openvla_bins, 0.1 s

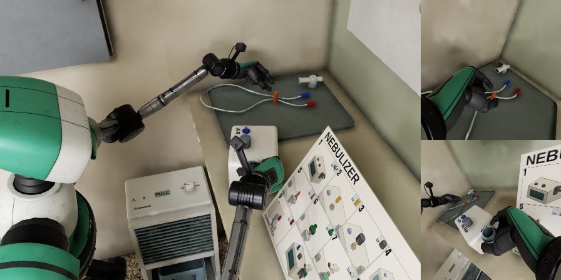R 105 64 1048, -30 1 95, 91 -30 29, 34, tips 15 13 124, 15 81 125, 6 44 74, -10 40 66, -21 39 60. L 200 -188 1444, 77 61 19, -31 62 -72, 15, tips 15 -25 124, 15 -68 125, 6 -43 74, -10 -40 66, -22 -39 60. Base. Camera 867, -7 -77 -64

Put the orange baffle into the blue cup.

128 128 128 128 128 128 91 128 128 128 128 128 128 128 128 128 128 128 128 128 128 128 131 131 132 128 128 128 41 128 128 128 128 128 128 128 128 128 128 128 128 128 128 128 128 128 128
